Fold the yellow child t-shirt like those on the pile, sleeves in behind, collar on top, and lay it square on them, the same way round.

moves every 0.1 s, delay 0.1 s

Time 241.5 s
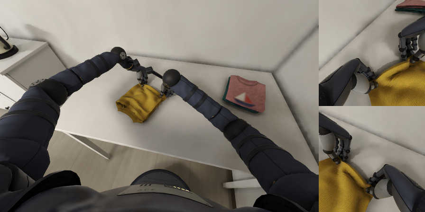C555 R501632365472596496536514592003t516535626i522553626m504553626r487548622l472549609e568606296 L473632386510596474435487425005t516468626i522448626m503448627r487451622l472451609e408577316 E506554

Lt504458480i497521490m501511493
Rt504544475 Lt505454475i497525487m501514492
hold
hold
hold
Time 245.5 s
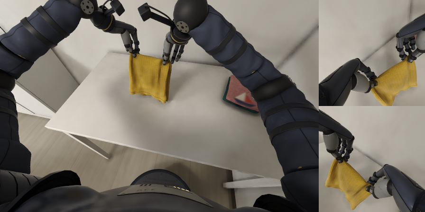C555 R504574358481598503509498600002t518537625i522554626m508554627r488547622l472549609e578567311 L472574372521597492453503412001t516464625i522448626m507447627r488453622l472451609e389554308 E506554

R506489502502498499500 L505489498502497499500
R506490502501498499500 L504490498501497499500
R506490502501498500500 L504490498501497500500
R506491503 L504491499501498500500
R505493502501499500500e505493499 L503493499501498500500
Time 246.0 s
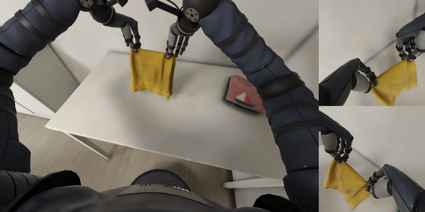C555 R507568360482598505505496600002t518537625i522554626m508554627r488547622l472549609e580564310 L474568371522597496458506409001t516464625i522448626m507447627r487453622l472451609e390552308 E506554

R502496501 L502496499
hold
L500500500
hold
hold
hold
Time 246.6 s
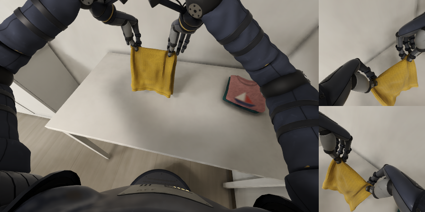C555 R508566360482598506504495600002t518537625i522554626m508554627r488547622l472549609e581562310 L475566371523597497460506409001t516464625i522448626m507447627r487453622l472451609e391551309 E506554

hold
hold
hold
hold
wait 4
B502500496
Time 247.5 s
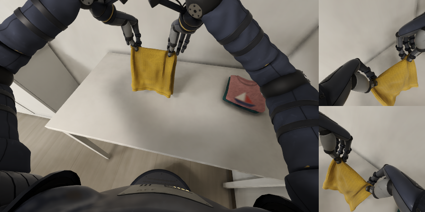C555 R508566360482598506504495600002t518537625i522554626m508554627r488547622l472549609e581562310 L475566371523597497459506409001t516464625i522448626m507447627r487453622l472451609e391551309 E506554

B506500484
B512500469
R503501502 L503501502 B518499455
R504501502 L504501502 B523499443
B526498436
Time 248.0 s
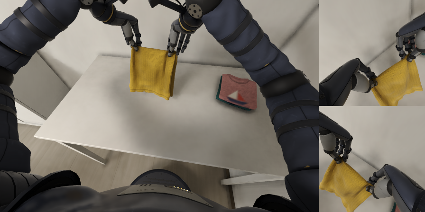C555 R508566360482598506504495600002t518537625i522554626m508554627r488547622l472549609e582562311 L475566371523597497460507409001t516464625i522448626m507447627r488453622l472451609e391551309 E506554

R502500500 B528498431
L501499499 B528498431
B527498434
B525499439
B521499448
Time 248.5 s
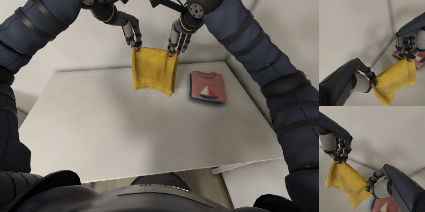C555 R508567360482598505504495600002t517537625i522554626m509554627r488547622l472549609e582563310 L475567371523597497459506409001t517464625i522448626m507447627r488453622l472451609e391551309 E506554

B516499459
L498499498 B511499473
R498498498 B505500489
R497499498 L497499498
R497499498501500499500
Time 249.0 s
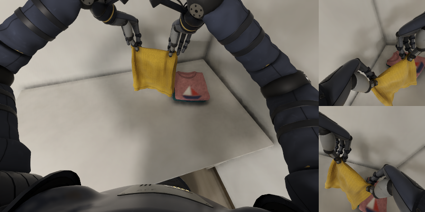C555 R508567360482598505504495600002t517537625i522554626m509555627r488547622l472549609e581562310 L475567371522597496460506409001t517464625i522448626m507447627r488453622l472451609e390551309 E506554

L499499499
hold
hold
hold
hold
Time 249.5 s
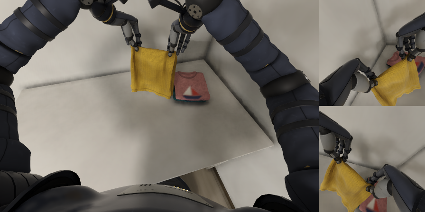C555 R508567360482598506504494600002t517537625i522554626m509555627r488547622l472549609e581562310 L475566371523597497460506409001t517464625i522448626m507447627r488453622l472451609e390551309 E506554

hold
hold
hold
hold
hold
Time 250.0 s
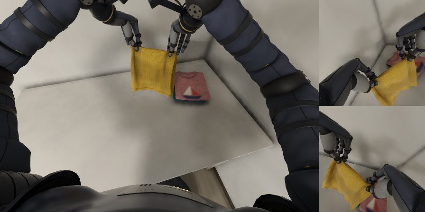C555 R508567360482598506504494600002t517537625i522554626m509555627r488547622l472549609e581562310 L475566371523597497460506409001t517464625i522448626m507447627r488453622l472451609e391551309 E506554

hold
hold
hold
hold
hold
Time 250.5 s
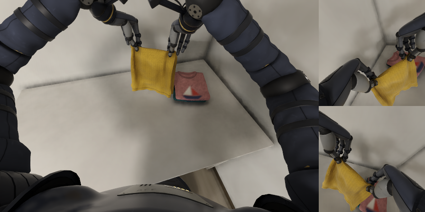C555 R508567360482598506504494600002t517537625i522554626m509555627r488547622l472549609e582562310 L475566371523597497460506409001t517464625i522448626m507447627r488453622l472451609e391551309 E506554

hold
hold
hold
hold
hold
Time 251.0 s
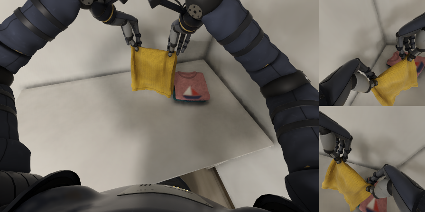C555 R508567360482598506504494600002t517537625i522554626m509555627r488547622l472549609e582562310 L475566371523597497460506409001t517464625i522448626m507447627r488453622l472451609e391551309 E506554

hold
hold
hold
hold
R502498502501500500500 L502498502501500500500
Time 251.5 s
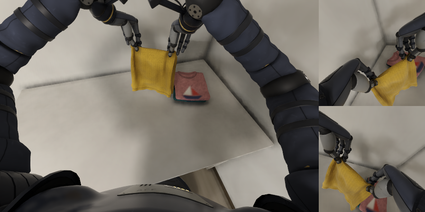C555 R508567360482598506504494600002t517537625i522554626m509555627r488547622l472549609e582562310 L475566371523597497460506409001t517464625i522448626m507447627r488453622l472451609e391551309 E506554

R504496505502500500500 L504496504502499499500
R506495507503499499500 L505495505502499499500
R507495508503499499500 L505495506503499499500
R507495509503499500500 L506495507503499499500
R508494509503500500500 L507495508503499499500
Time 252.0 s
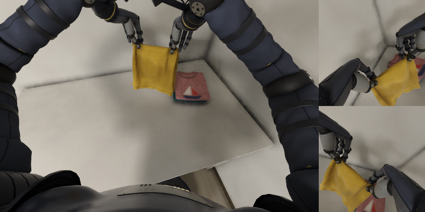C555 R510565363483598509503491600002t517537625i522554626m509555627r488547622l472549609e583562310 L476565373524597500461509409001t517464625i522448626m507447627r488453622l472451609e392550310 E506554

R509494510504500499500 L508494509504499499500
R509494511505499499500 L509494509504498499500
R510494512504499499500 L509494509504498499500
R511493513504499499500 L510494510504498499500
R511493514505499499500 L510494511505498498500
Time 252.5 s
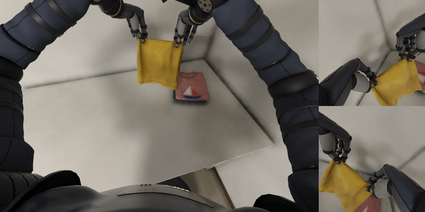C555 R515562370485597516501484599002t517537625i522554626m509555627r488547622l472549609e586561309 L481561378526596508464517408001t517463625i522447626m507447627r488453622l472451609e396550313 E506554

R512494514506499499500 L511494512505498498500
R512495515506499499500 L511494512505498499500
R513495516505499499500 L512494512505498499500
R514495516505499499500 L512495514506498498500
R514496517506499499500 L513496514506498498500
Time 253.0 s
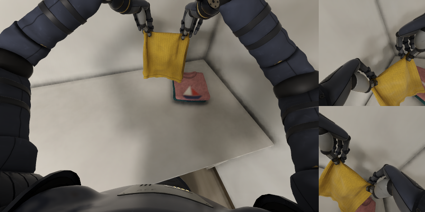C555 R522558378486596525498474597002t517538625i522554626m509555627r488547622l472549609e589561307 L487558385528595517468526409001t517463625i522447626m507447627r488453622l472451609e402549316 E506554

R514498518506498499500 L513497514506498498500
R514498518506498499500 L514498515506498498500
R515498519506499499500 L515499516505498499500t504458476e512499505
R517499520506499500500 L516500516506498499500
R518500521507499500500e507503496 L517500517506498499500
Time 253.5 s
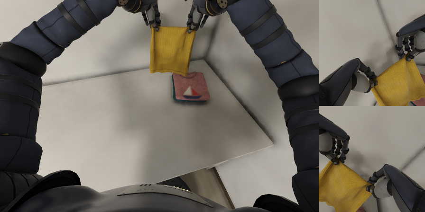C555 R530557389487593535495464593002t517538625i523555626m509555627r488547622l472549609e592562306 L495557394530591528472536411001t517463625i522447626m507447627r488453622l472451609e409549319 E506554

R519501522507499500500e507502496 L518501518506498499500
R520501524506499500500 L519501519506498499500
R520502525506499500500 L520501520506498499500
R520502525507499501500 L520501521506497499500
R521502525507499501500 L520501520506497499500
